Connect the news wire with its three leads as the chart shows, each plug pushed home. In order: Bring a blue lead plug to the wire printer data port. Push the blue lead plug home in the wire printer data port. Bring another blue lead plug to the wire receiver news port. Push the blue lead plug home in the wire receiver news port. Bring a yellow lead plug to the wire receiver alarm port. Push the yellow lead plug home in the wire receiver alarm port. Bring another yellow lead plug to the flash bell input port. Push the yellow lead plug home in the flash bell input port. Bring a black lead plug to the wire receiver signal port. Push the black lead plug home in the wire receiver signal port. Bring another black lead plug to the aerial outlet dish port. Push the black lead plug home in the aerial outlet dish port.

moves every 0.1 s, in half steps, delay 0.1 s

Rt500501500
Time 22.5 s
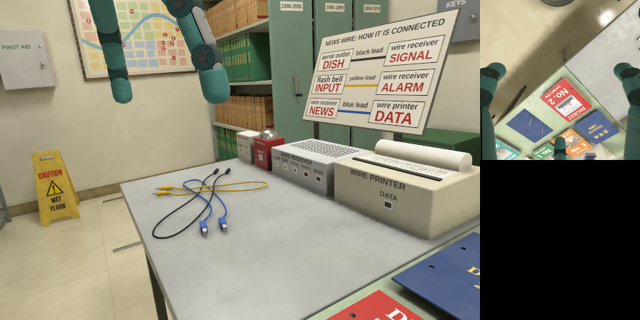C516 R476500305500600500570500572148t500416653i573542653m427542653e424441333

Rt500503500
Rt500522506
Rt500524506
Rt500524505
Rt500527501
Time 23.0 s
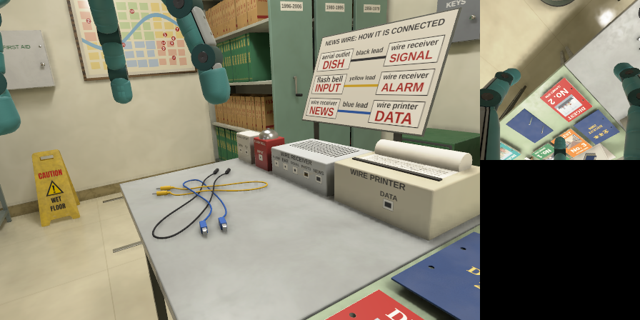C516 R476500305500600500570500572136t500440658i573542653m427542653e424441333

Rt500530498
Rt500530495
Rt500529492
Rt500528488
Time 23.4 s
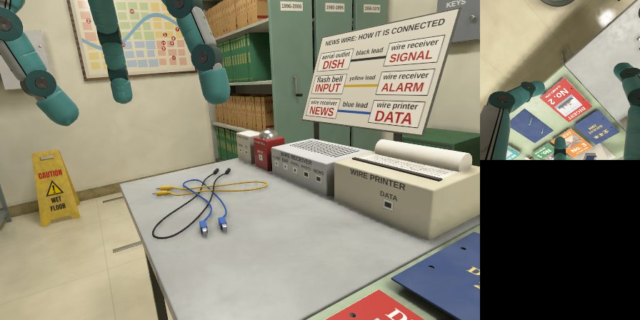C516 R476500305500600500570500572114t500472656i573542653m427542653e424441333

Rt500526485
Rt500524483
Rt500521480
Rt500518481i499499500m501499500
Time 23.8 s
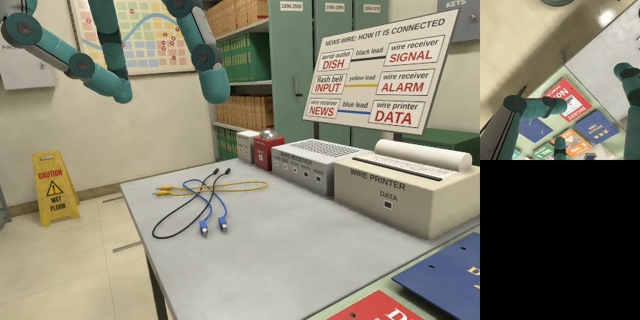C516 R476500305500600500570500572098t500504638i573542653m427542653e424441333

Rt500515484i495497501m505497501
Rt500512489i484490505m516490505
Rt500511491i484490505m516490505
Rt500508494i483490504m517490504
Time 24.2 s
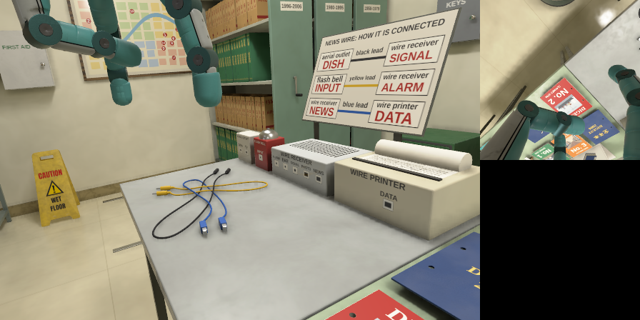C516 R476500305500600500570500572094t500526617i561535656m439535656e424441333

Rt500504493i483490502m517490502
Rt500501491i483490501m517490501
Rt500500496i483490500m517490500
Rt500500496i484490499m516490499
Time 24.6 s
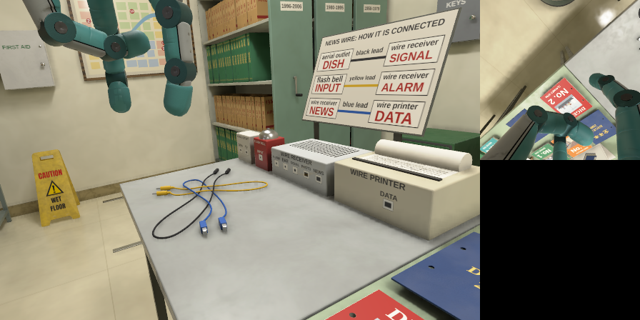C516 R476500305500600500570500572066t500530608i541524658m459524658e424441333

Rt500500498i486492498m516491498
Rt500500498i490494497m516491496
Ri493496497m516491496
Ri495497497m513492496
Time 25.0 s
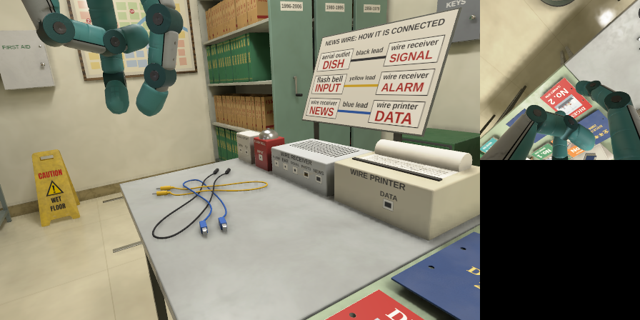C516 R476500305500600500570500572041t500530606i527515655m478513655e424441333

Ri495497497
R507512513498502496500
R521528533495504487500
R532548556492508479500
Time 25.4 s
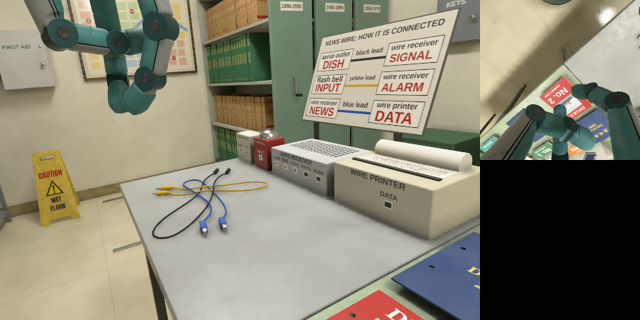C516 R478502308504600499571498571031t500530606i522513653m486508653e423444334

R539560573491512472500
R536566584491516469500
R529566588492518468500
R521566591494518469500
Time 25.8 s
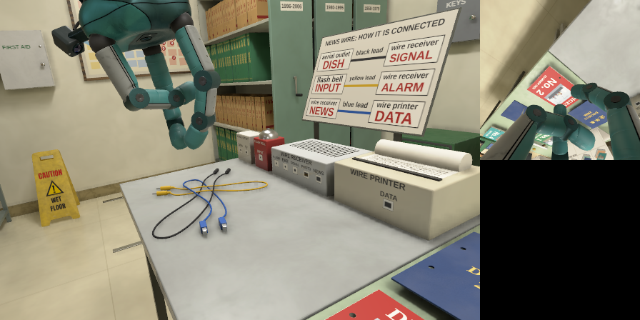C516 R485513322521597492575489565031t500530606i522513653m486508653e421453342

R511566593496520469500
R498564595499522469500
R487562595501524470500
R475560595501526470500
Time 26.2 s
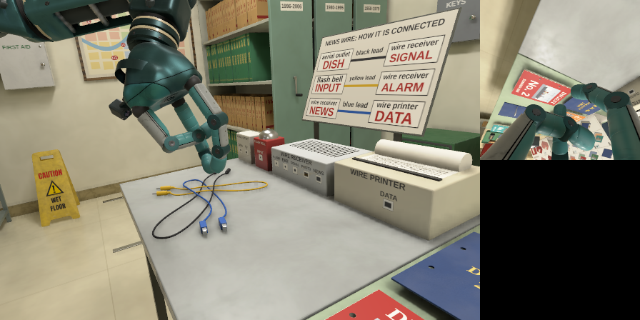C516 R486528343541590484581472552031t500530606i522513653m486508653e411471356

R464558593504528470500
R451558589505528472500
R441554585508530472500
R431550578509530473500
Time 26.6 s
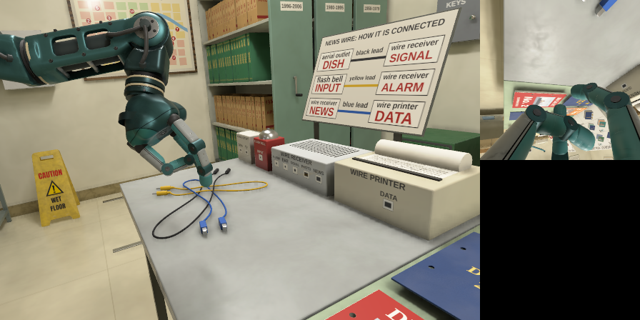C516 R479538359553581477582456537031t500530606i522513653m486508653e400481363

R422548570511532474500
R414544562512532476500
R408540553512532478500
R401538543514532480500
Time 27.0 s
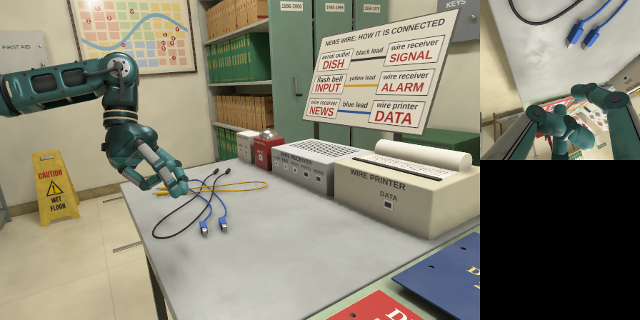C516 R460548374562572469578438512031t500529606i522513653m486508653e378495367

R396534534514532483500
R393530525515534484500
R392526518515534487500
R391526510515532490500
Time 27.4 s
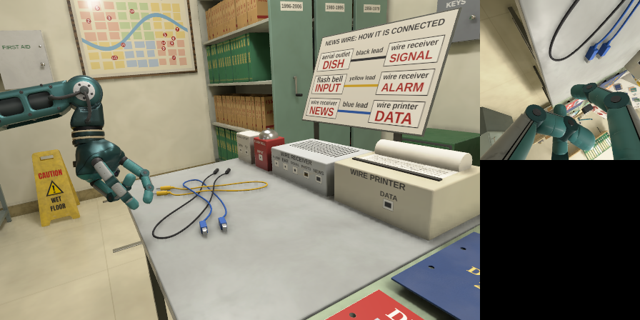C516 R439555380562568461570430487031t500530606i522513653m486508653e361501363

R390522503515532493500
R388518496514532494500
R388516490514532497500
R396512484513530498500
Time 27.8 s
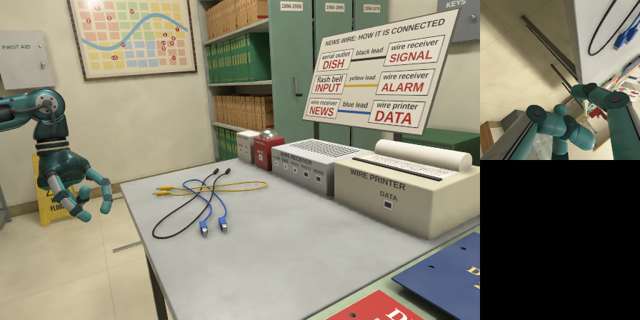C516 R418558380556569455562429468031t500530606i522513653m486508653e350504357

R406508482511528500500
R426506485510524501500
R443504487507518501500
R466502492504510501500
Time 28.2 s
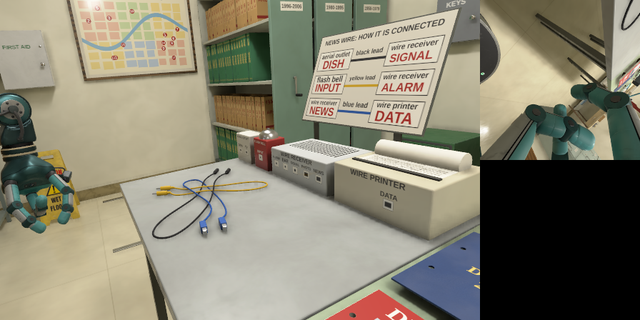C516 R400560376548573451554432451031t500530606i522513653m486508653e340504347

hold
R499502499500502500500
hold
R500500500
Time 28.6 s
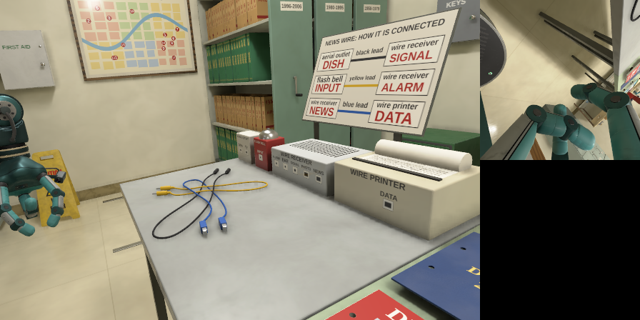C516 R397560376546574450553432449031t500530606i522513653m486508653e338504344

B502500496
B508500484
B517500468
B525499452
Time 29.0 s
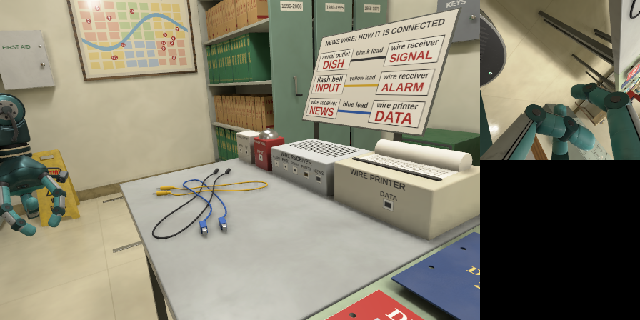C516 R399560375545573449551432447031t500530606i522513653m486508653e339504345

R506502503 B531498440
B536498431
B539497427
B540497424
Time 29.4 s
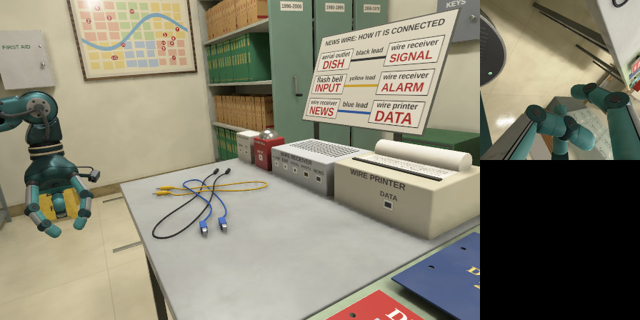C516 R415560371536573442542432440031t500530606i522513653m486508653e349504351

B538497427
R501500499 B535498435
B530498444
B523499457
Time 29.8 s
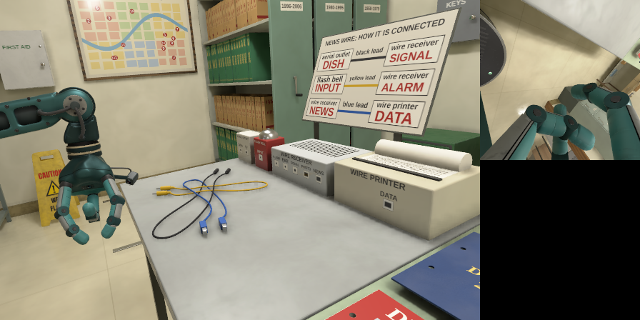C516 R434560362522574436528432432031t500529606i522513653m486508653e366504358

B515499472
B508500489
R496498502 B510500503
B522500515
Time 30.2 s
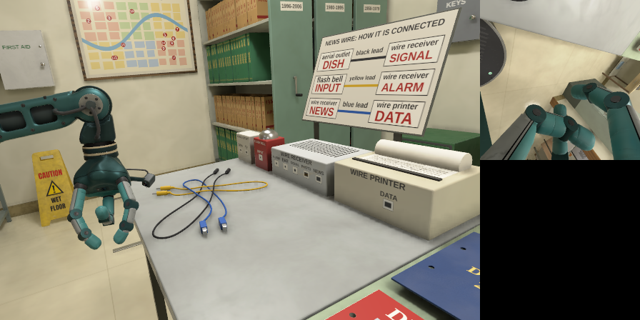C516 R438560359518574435524432430031t500530606i522513653m486508653e371504359

B538501524
B550501533
B558502537
B559502537
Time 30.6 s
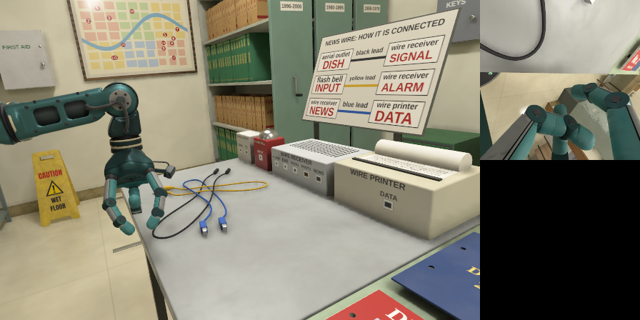C516 R452560371523574436529432432031t500530606i522513653m486508653e383504364

B554502534
B544501527
B530501518
B513500508
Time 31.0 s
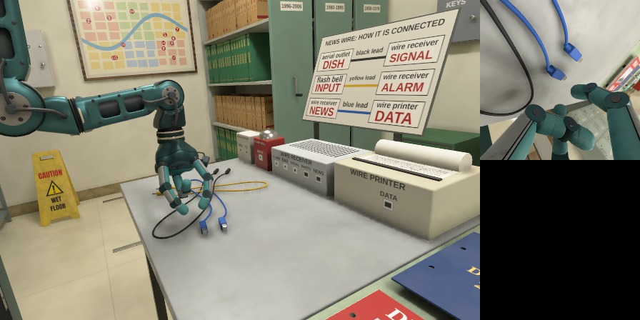C516 R470560387529573438535432435031t500530606i522513653m486508653e403504374

R496498496
hold
hold
hold
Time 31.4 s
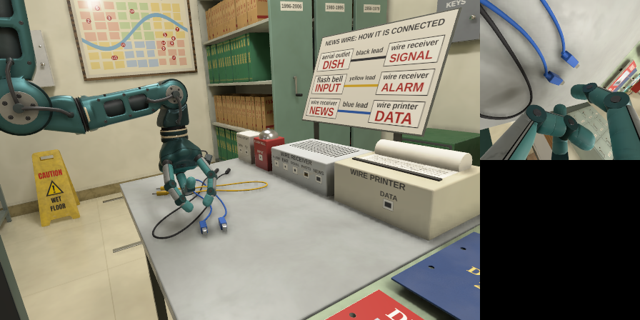C516 R471560388529573439535432436031t500530606i522513653m486508653e405504376

hold
hold
hold
hold
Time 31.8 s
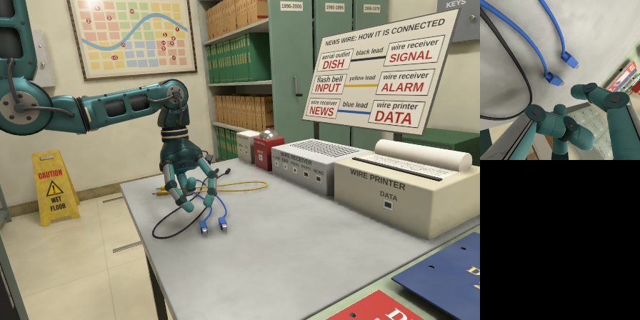C516 R471560388529573439535432436031t500530606i522513653m486508653e405504376

hold
hold
R503518500500498500500
R507534498500496500500
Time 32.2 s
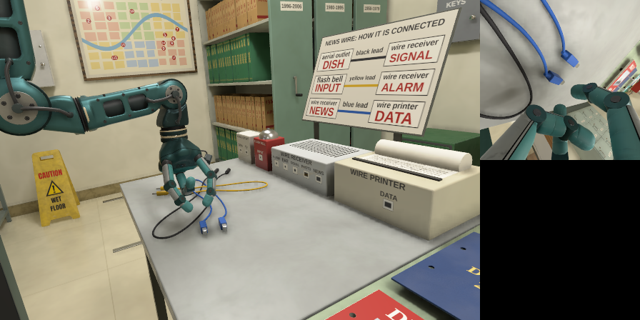C516 R471561388530573439536432436031t500530606i522513653m486508653e405504376

R506540497
R503536497500498500500
R501530499
R500524500
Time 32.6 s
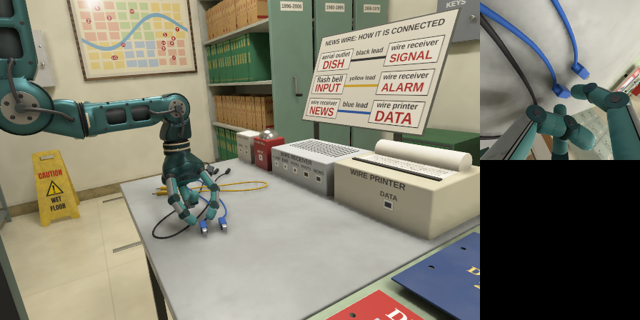C516 R472569388530573439537432437031t500529606i522513653m486508653e406504377

hold
hold
R500500500
hold
Ri492495500m508495499
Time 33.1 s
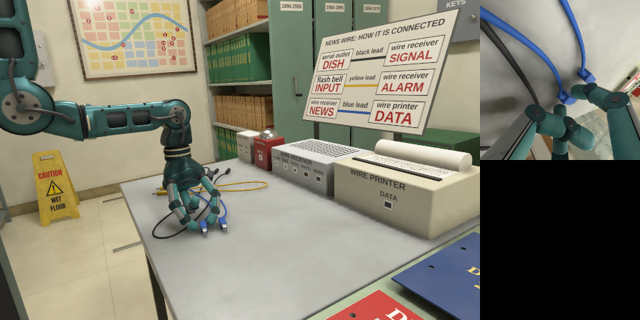C516 R472571388531573439537432436031t500530606i522513653m486508653e406504377

Rm510494497
hold
Ri495497499m507496496
Ri492495498m511494495
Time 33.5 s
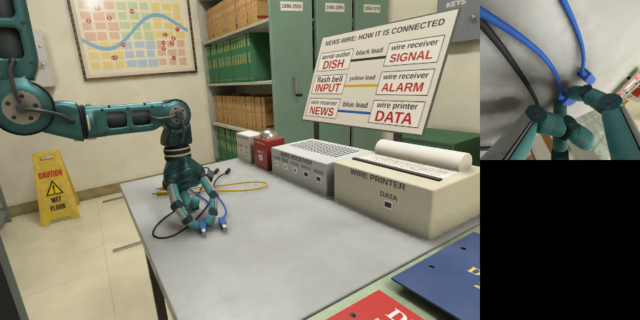C516 R472570388531573439537432436023t500530606i517510654m492505652e406504377

Ri489493496m512493493
Ri488493495m513493492
Ri486492493m514492491
Rt500500499i485491493
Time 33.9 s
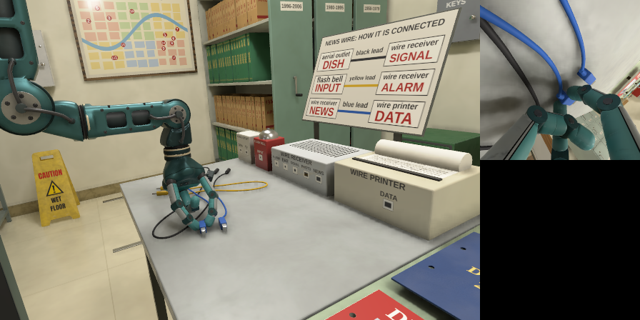C516 R472570388531573439537432436022t500530606i517510654m493504652e406504377

hold
hold
R506478500499498499500
R516456498494492497500
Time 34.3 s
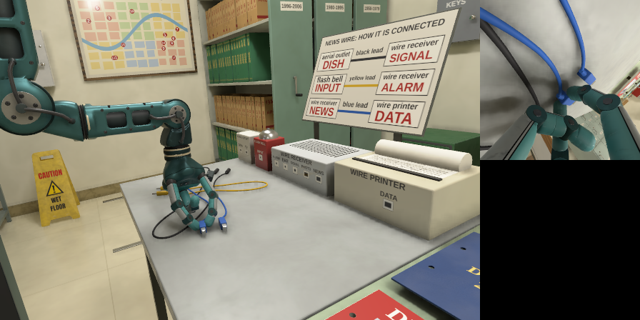C516 R472570388531573439537432437022t500530605i517510654m493504652e406504377

R538450492484478493500
R559458487473464488500
R572462486467458485500
R573462487464456485500
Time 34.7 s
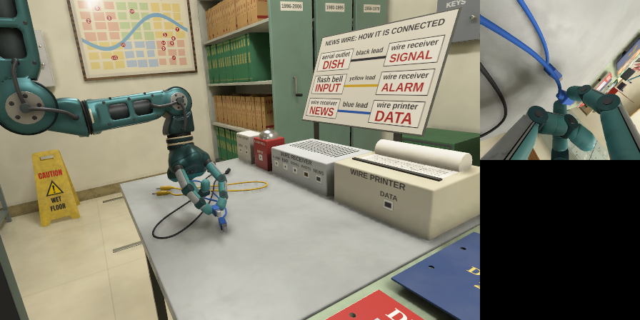C516 R483559385549560437543421457021t500530605i517510654m493504652e408504378

R572460488460456490500
R569458488459456494500
R568458490457458495500
R565458490458460498500
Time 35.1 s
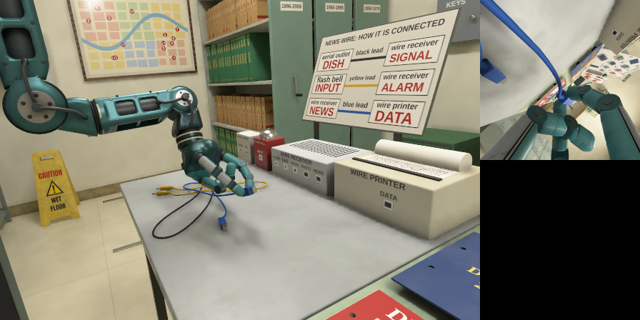C516 R497552383569543441546412490021t500530605i517510654m493504652e410504379

R562460493455462501500
R561458494453464503500
R558460494452466507500
R556460496452468510500
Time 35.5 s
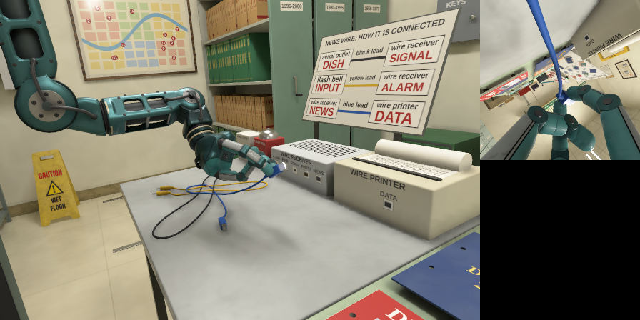C516 R512542382584525452544418536021t500529605i517510654m493504652e415504382

R554462496451470511500
R551462496449472513500
R551462496449474515500
R549464495449476515500
